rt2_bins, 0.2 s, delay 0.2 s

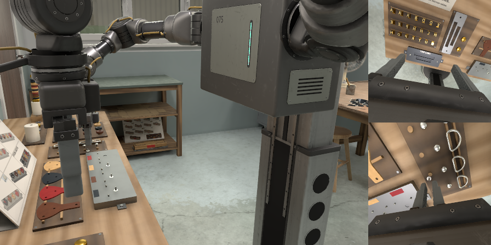R 452 -490 41, 0 0 -100, -21 -98 0, 14. L 535 249 273, 0 0 -100, 0 -100 0, 110. Base. Camera 539 656 450, -38 -88 -29, -92 39 1

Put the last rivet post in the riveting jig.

0 129 128 122 128 126 126 223 128 128 128 128 128 128 0 128 128 128
